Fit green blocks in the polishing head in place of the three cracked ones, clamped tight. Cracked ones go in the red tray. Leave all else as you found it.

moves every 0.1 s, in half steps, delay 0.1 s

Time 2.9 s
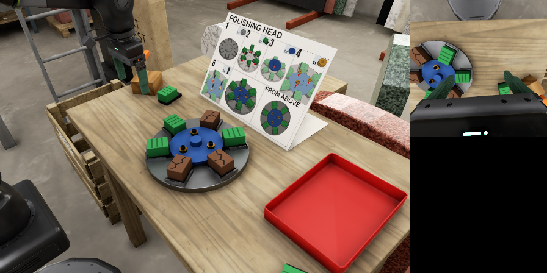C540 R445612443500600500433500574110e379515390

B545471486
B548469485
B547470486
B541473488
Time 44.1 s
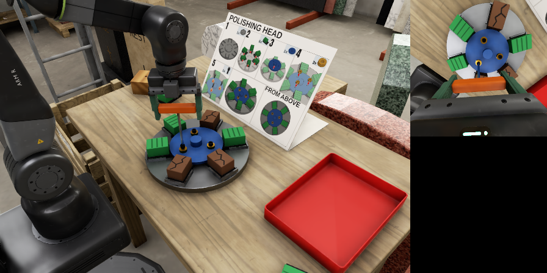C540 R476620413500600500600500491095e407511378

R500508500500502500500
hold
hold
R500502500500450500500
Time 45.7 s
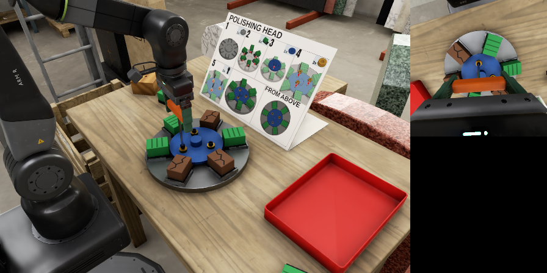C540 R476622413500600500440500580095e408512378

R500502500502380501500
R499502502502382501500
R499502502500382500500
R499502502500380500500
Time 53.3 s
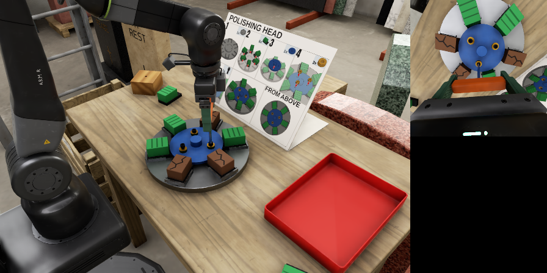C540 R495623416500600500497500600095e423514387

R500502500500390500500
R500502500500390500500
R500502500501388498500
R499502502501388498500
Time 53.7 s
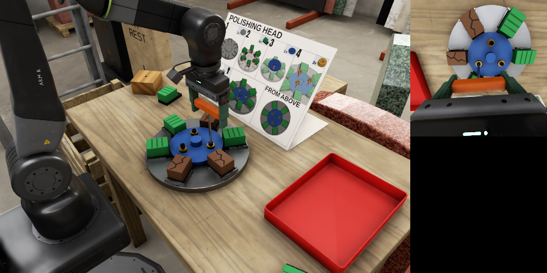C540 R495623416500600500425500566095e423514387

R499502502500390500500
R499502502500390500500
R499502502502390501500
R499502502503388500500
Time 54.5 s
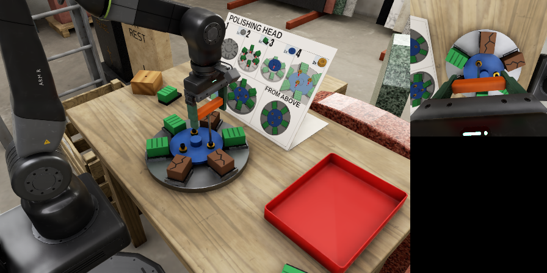C540 R495623416500600500440500420095e423514387

R499502502502390501500
R498502499502388501500
R498500499502396501500
R497494500500436500500
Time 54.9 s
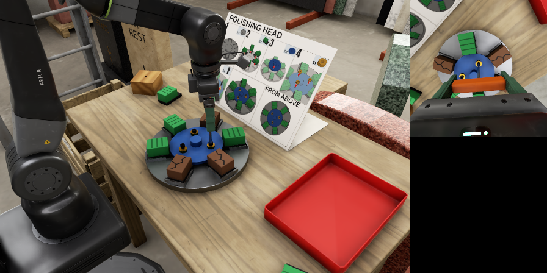C540 R495623416500600500517500402095e423515388

R497486500500484500500
R497482500500544500500
R498486499500590500500
R498492499500610500500
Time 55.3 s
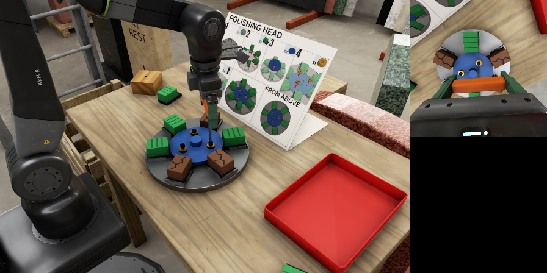C540 R495621416500600500512500401095e422514387

R500496500500614500500
R500498500500614500500
R498500499500612500500
R498498499500612500500
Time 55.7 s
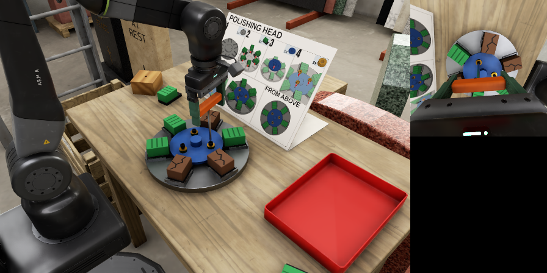C540 R495620416499600500433500426095e422514387

R498498499498614499500
R498498499498614499500
R497500500500614500500
R497500500500614500500
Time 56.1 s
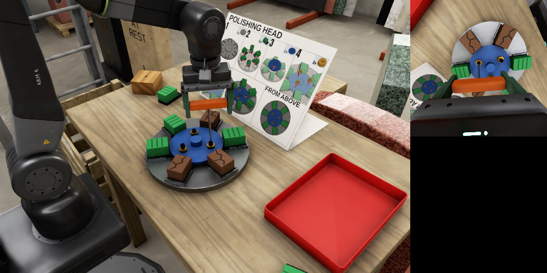C540 R495620416500600500400500502095e422514386

R498498499500614500500
R498498499500614500500
R500498500500614500500
R500500500500614500500
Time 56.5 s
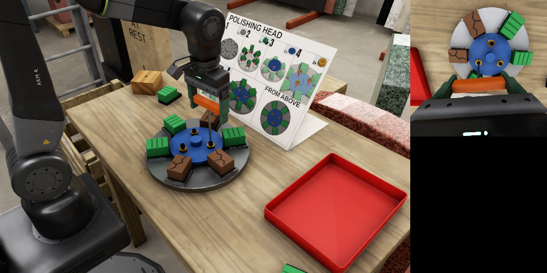C540 R495620416500600500436500577095e421514386

R498500499500614500500
R498498499500614500500
R497498500500614500500
R497498500500614500500
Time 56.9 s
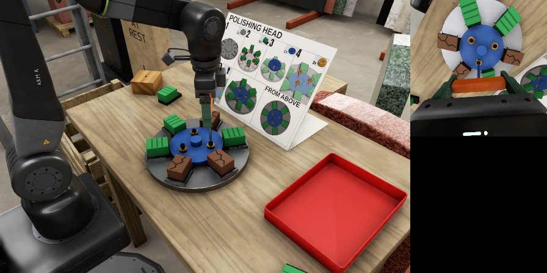C540 R495620416500600500517500599095e422514386

R498498499500614500500
R500498500500614500500
R500500500500614500500
R498502499498614499500
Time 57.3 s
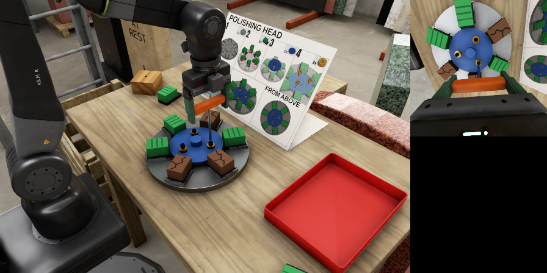C540 R495620416499600500591501542095e422514387

R498502499498610499500
R497504500501582498500
R498508499501550498500
R498512499500524500500
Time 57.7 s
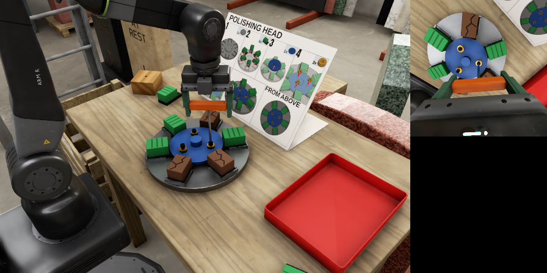C540 R495621416500600500599500485095e422514387

R500512500500508500500
R500508500
hold
R498502499500500500500
hold
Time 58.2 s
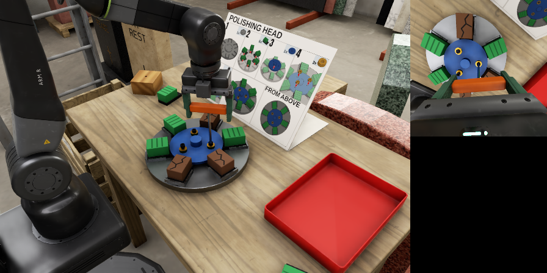C540 R495623416500600500597500478095e423514387

R498502499500492500500
R497502500500452500500
R497502500500406500500
R500502500500386500500
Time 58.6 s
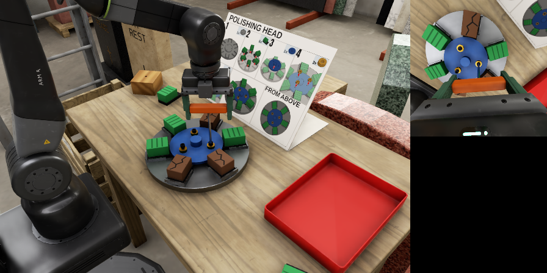C540 R495623416500600500599500513095e423514387

R500502500500382500500
R500502500500380500500
R500502500500380500500
R500502500500380500500
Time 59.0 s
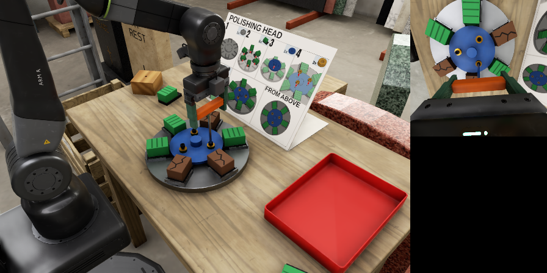C540 R495623416500600500553500585095e423514387

R500502500500380500500
R500502500501382498500
R500502500501382498500
R500502500500380500500
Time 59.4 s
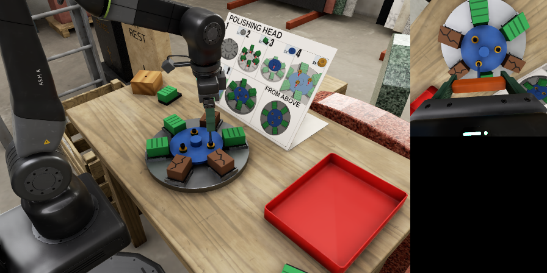C540 R495623416500600500469500595095e423514387

R500502500500380500500
R500502500500382500500
R499502502501382498500
R499502502501380498500
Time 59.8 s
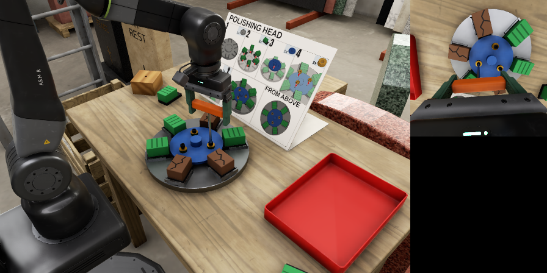C540 R495623416500600500407500536095e423514387

R499502502500380500500
R500502500500382500500
R500502500502382501500
R500502500502380501500
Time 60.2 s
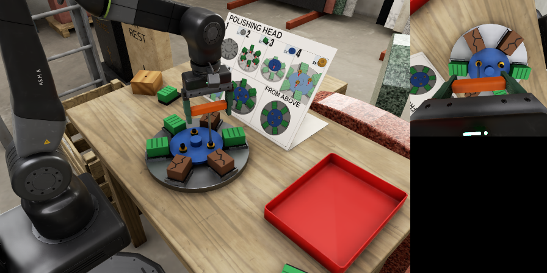C540 R495623416500600500413500451095e423514387

R499502502500380500500
R497502500501380498500
R497502500501382498500
R499502502500382500500
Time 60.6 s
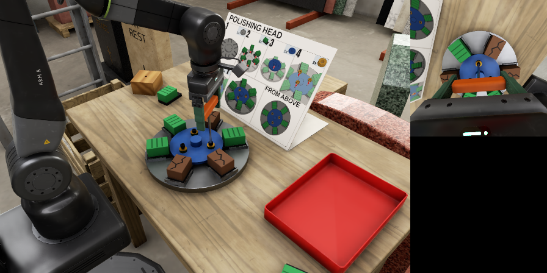C540 R495623416500600500483500401095e423514387

R499500502499388502500
R500494500502430501500
R498486499502482501500
R498482499500544500500
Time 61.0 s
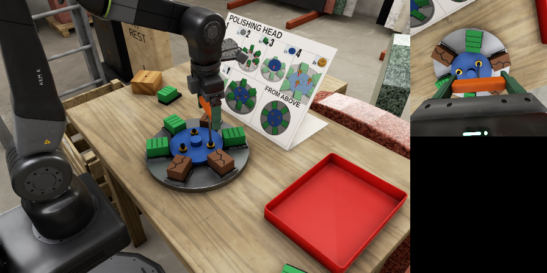C540 R495622416500600500535500406095e423514387

R497486500501590498500
R497492500500610500500
R498496499500614500500
R500498500500614500500
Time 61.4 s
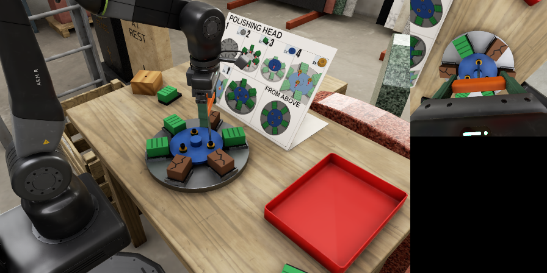C540 R495620416500600500460500408095e421514386

R500498500500614500500
R498500499500614500500
R498500499500614500500
R498498499500614500500
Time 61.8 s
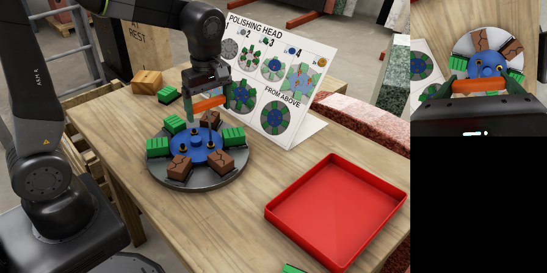C540 R495620416500600500408500461095e421514386

R498498499500614500500
R498498499500614500500
R497500500500614500500
R497500500500614500500
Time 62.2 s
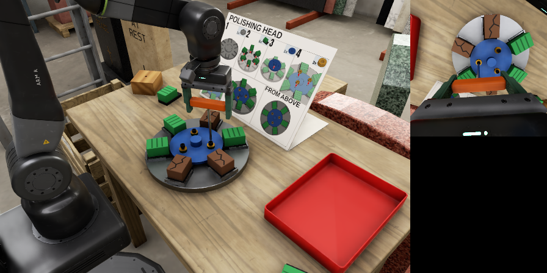C540 R495620416500600500410500544095e421514386

R498498499500614500500
R500498500502614501500
R500498500502614501500
R498500499500614500500
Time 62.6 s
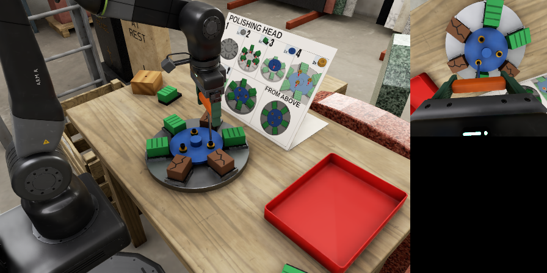C540 R495620416500600500475500597095e421514386

R498498499500614500500
R497498500500614500500
R498498499500614500500
R498500499500614500500
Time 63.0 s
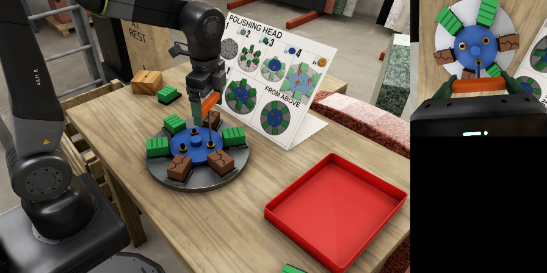C540 R495620416500600500557500582095e421514386

R500500500500614500500
R499500502500614500500
R497502500500608500500
R498506499500582500500
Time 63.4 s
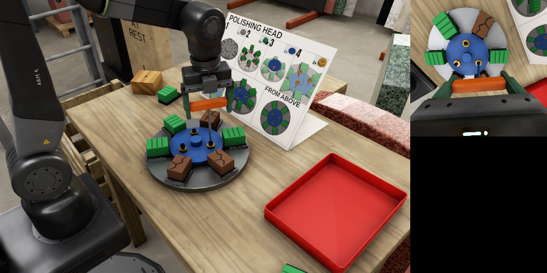C540 R495620416500600500599500511095e421514386

R498508499500550500500
R498510499500524500500
R498512499
R500508500
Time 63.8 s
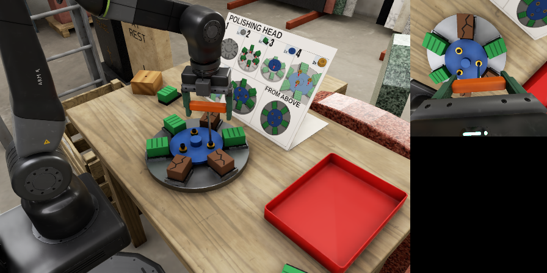C540 R495622416500600500597500478095e422514387

R500502500500500500500
hold
hold
R497502500500452500500
R497502500500402500500
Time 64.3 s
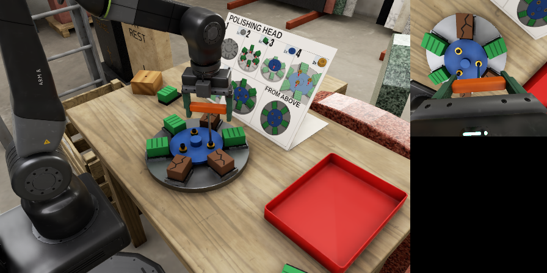C540 R495623416500600500597500478095e423514387

R498502499500384500500
R498502499500382500500
R498502499500380500500
R500502500500380500500
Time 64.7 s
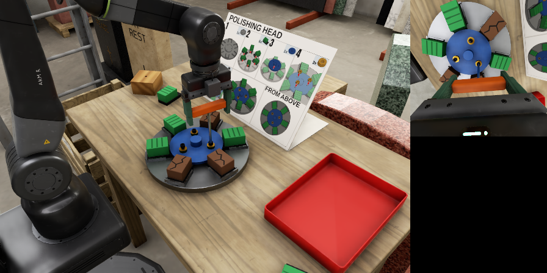C540 R495623416500600500578500563095e422514387

R500502500500382500500
R500502500500382500500
R500502500500380500500
R500502500500380500500
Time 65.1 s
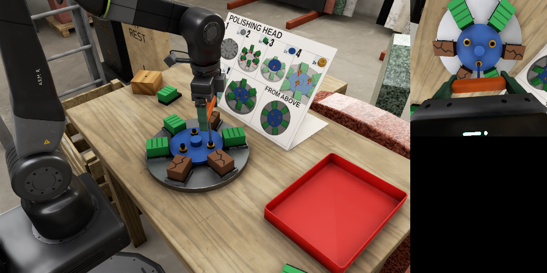C540 R495623416500600500501500600095e423514387

R500502500500382500500
R500502500500382500500
R499502502500382500500
R499502502500382500500
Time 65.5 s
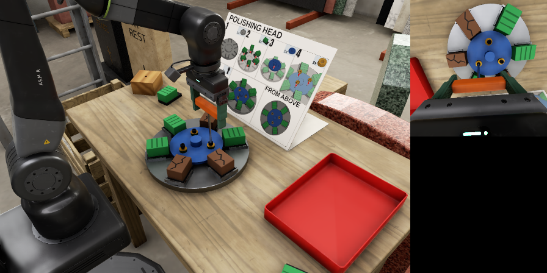C540 R495623416500600500431500572095e423514387

R500502500502380501500
R500502500502380501500
R497502500503382500500
R497502500501382498500
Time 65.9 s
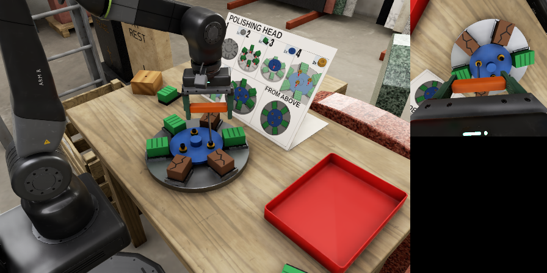C540 R495623416499600500400499492095e423514387

R499502502500380500500
R499502502500380500500
R499502502502382501500
R497502500502382501500
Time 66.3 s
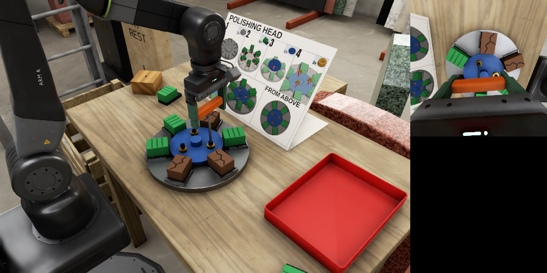C540 R495623416500600500443500418095e423514387

R497502500502380501500
R497500500500388500500
R497492500500430500500
R498486499502482501500
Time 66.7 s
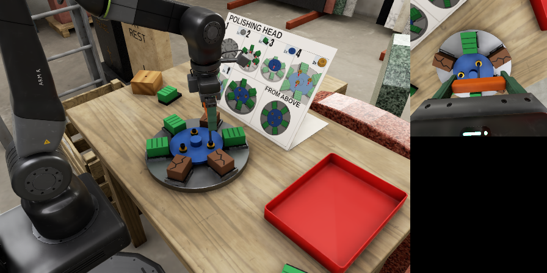C540 R495623416500600500526500403095e423514387

R498482499502544501500
R500486500500592500500
R497492500500610500500
R497496500500612500500
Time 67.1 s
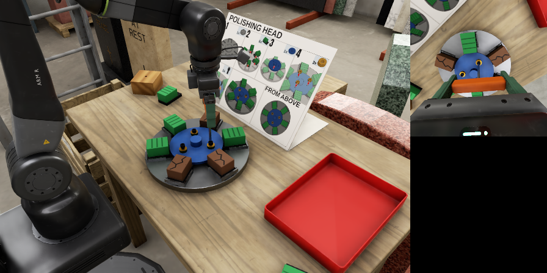C540 R495620416500600500501500400095e422514386

R498498499500614500500
R500500500500614500500
R500500500500614500500
R498498499499614502500
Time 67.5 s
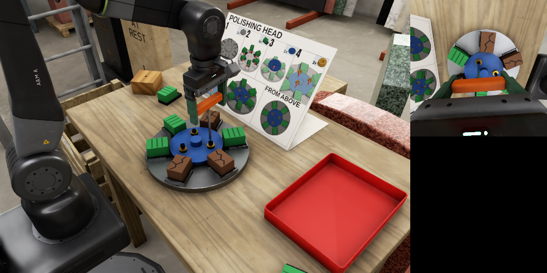C540 R495620416500600501419500442095e421514386

R498498499499614502500
R498500499500614500500
R498500499498614499500
R498498499500614500500
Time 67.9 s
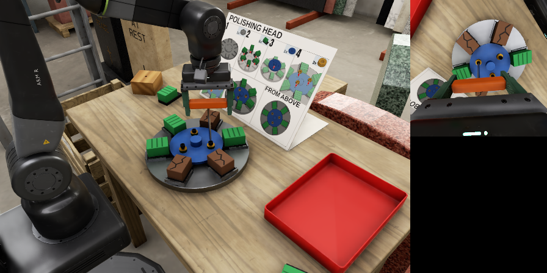C540 R495620416500600500403500524095e421514386

R499498502500614500500
R500498500500614500500
R498498499500614500500
R498498499500614500500
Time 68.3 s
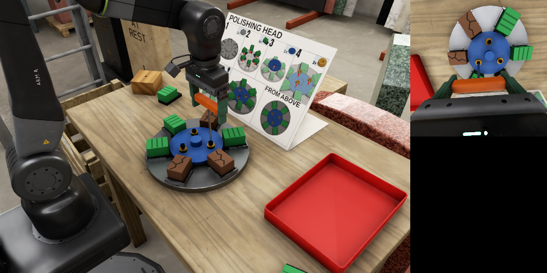C540 R495620416500600500445500584095e421514386

R497500500500614500500
R497500500500614500500
R498498499500614500500
R498498499500614500500
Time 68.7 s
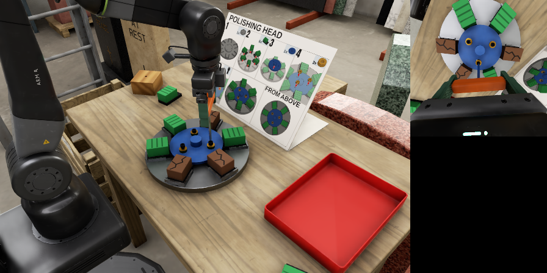C540 R495620416500600500528500596095e421514386

R500498500500614500500
R500500500500614500500
R498502499500614500500
R498502499500610500500
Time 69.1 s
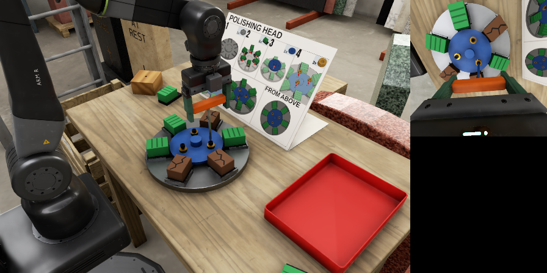C540 R495620416500600500595500532095e422514386

R498504499498582499500
R499508502498550499500
R497512500500524500500
R498512499
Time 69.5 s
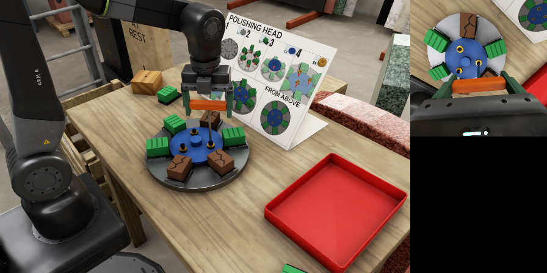C540 R495621416500600499598500481095e422514387

R498508499
R498502499500500500500
hold
hold
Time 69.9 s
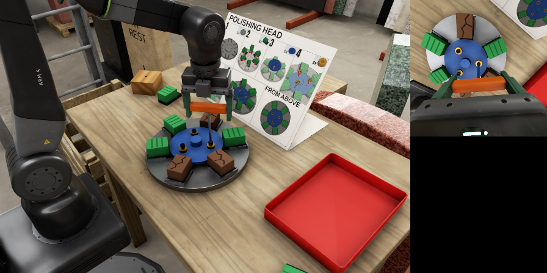C540 R495623416500600500597500478095e423514387

R500502500500450500500
R500502500500402500500
R498502499500384500500
R498502499500382500500
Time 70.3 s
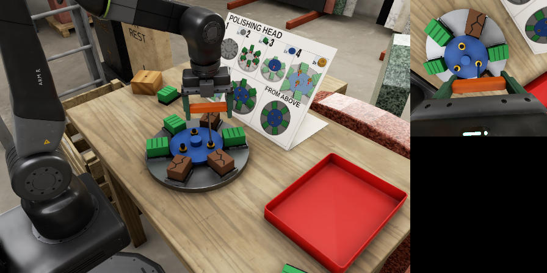C540 R495623416500600500599500513095e423514387

R500502500500382500500
R500502500500380500500
R500502500500380500500
R500502500500382500500
